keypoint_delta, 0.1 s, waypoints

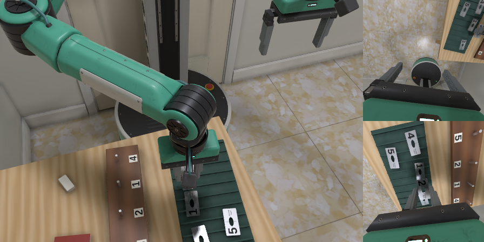R 14 629 354, 0 100 1, -98 0 -18, 30. L 229 442 554, 0 100 0, -98 0 -21, 110. Camera 709, 0 78 62, 100 0 0

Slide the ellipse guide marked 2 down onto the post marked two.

R434492470495500499504500502 L500500500501500500501499500
